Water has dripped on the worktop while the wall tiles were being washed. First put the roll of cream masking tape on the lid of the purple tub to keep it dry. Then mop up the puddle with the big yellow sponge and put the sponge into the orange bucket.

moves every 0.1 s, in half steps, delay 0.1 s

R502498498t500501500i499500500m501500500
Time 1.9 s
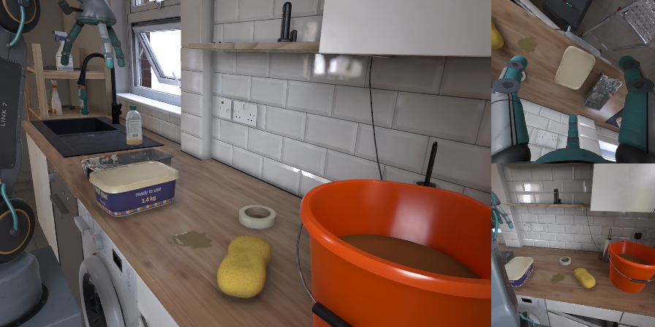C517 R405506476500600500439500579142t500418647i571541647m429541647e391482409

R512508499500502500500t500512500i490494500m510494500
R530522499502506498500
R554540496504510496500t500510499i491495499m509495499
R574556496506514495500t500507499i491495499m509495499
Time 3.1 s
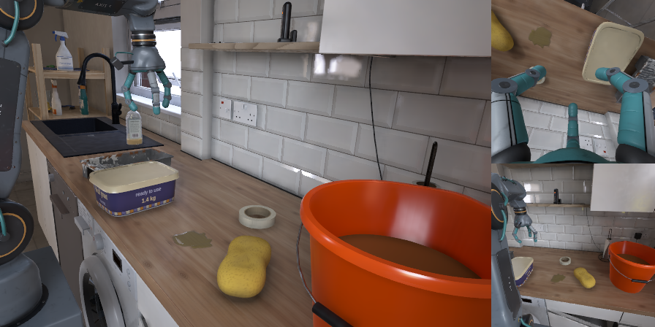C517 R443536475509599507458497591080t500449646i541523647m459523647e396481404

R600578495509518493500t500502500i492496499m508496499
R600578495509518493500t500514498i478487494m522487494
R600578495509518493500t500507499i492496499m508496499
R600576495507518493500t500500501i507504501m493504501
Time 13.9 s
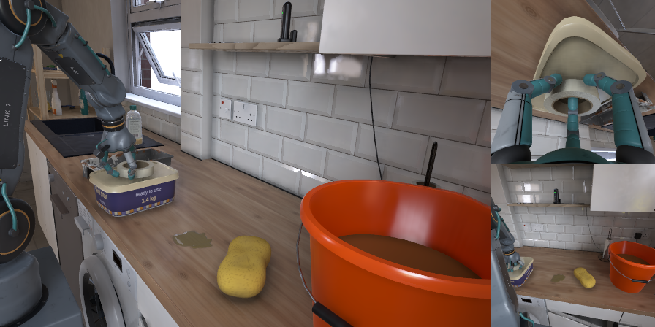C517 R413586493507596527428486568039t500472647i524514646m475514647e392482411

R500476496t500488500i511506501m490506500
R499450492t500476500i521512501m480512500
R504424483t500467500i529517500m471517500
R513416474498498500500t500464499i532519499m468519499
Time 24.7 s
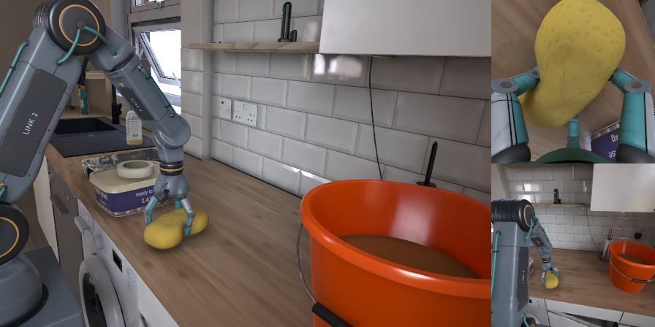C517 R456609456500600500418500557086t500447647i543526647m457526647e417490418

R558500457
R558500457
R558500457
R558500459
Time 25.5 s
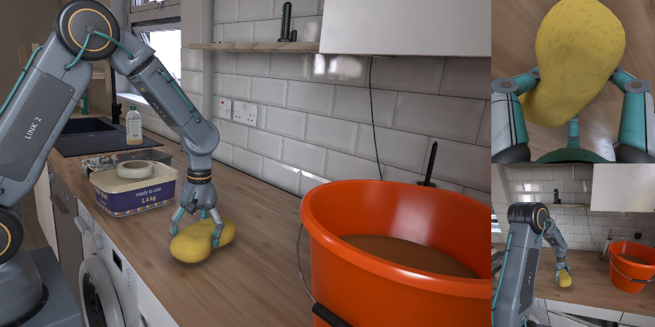C517 R476609442500600500418500557086t500447647i543526647m457526647e426492412

R555420454484506486500
R553406452482506484500
R553398450482506484500
R555394448484506484500
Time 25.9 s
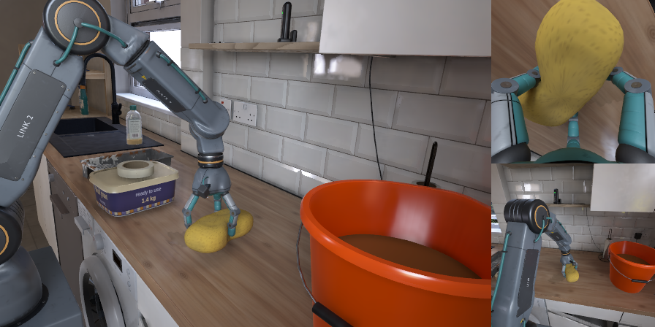C517 R487593432509599490421514559086t500447647i544526647m457526647e423489407

R555396448486506485500
R551402450487506487500
R542420459489504491500
R531440470491504493500
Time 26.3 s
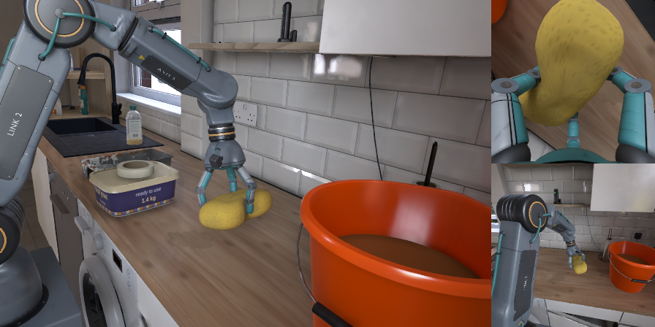C517 R496576424517597482424524561086t500447647i544526647m457526647e419487403

R518466482
hold
hold
hold
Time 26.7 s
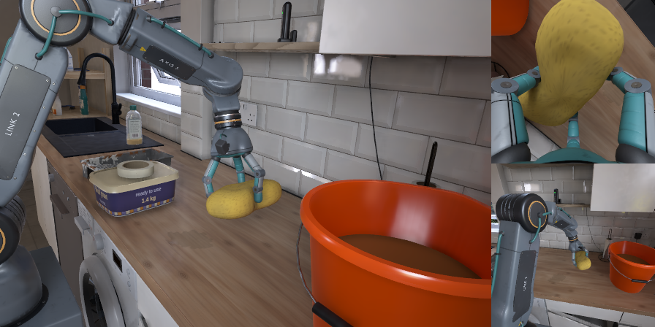C517 R498572421518596480425527561086t500447647i544526647m457526647e419486402

R500498500
R502496498
R511480489498500498500
R522460477498502496500
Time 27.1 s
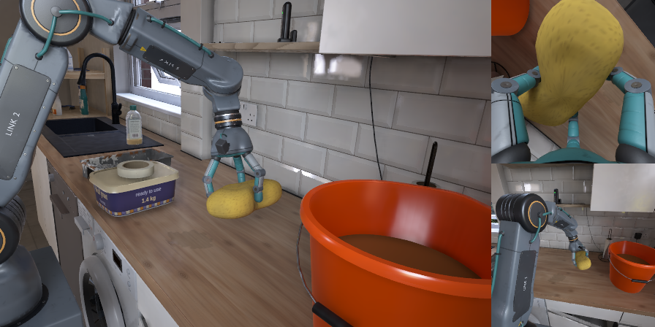C517 R499572421518596480425527561086t500447647i544526647m457526647e419486402

R536436464495504492500
R547418453495504490500
R556408445493504489500
R562404439493506489500
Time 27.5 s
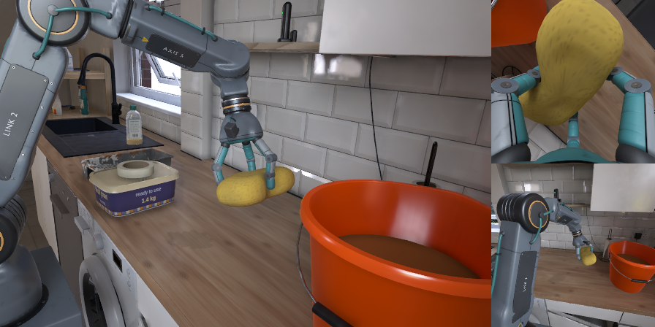C517 R505561415522595477428531561086t500447647i544526647m457526647e420486401

R565406436493506491500
R569410432493506491500
R572418428493506491500
R576428423495506490500
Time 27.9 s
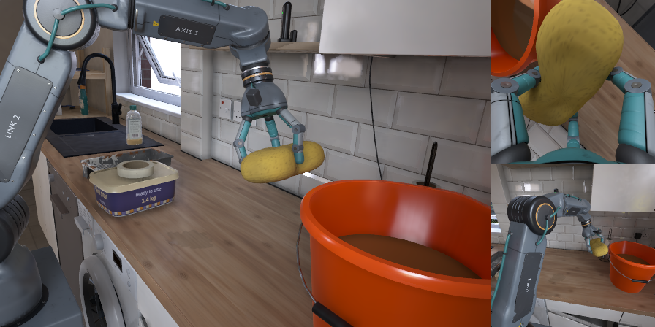C517 R518543402526592472432538563086t500447647i544526647m457526647e426489398

R582442419497506490500
R587456412499506492500
R589478410501506492500
R588500408503506494500
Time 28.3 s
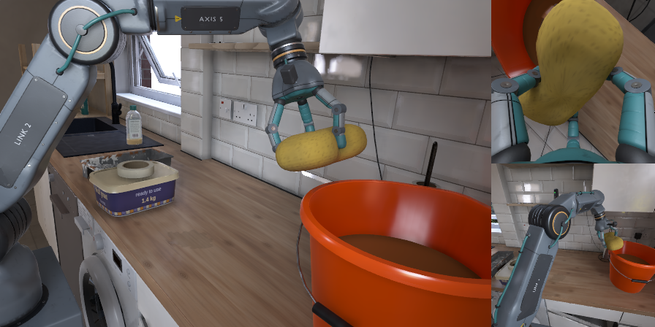C517 R533535388529591471436542565086t500447647i544526647m457526647e439495394

R583528410506506495500
R577552415510508499500
R566576426512508501500
R553590436512506503500
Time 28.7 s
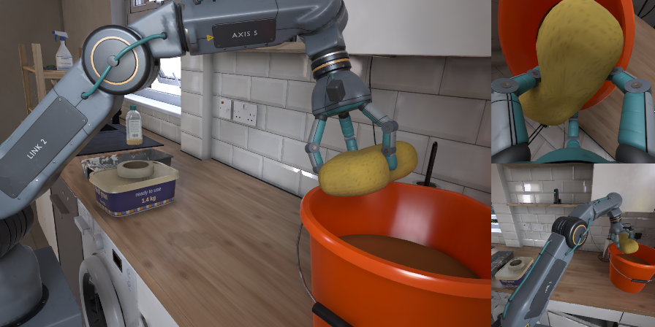C517 R546541374529592473439539569086t500447647i544526647m457526647e450503390

R541594449511504505500
R530590458511504507500
R525582467509504507500
R517572474509502505500
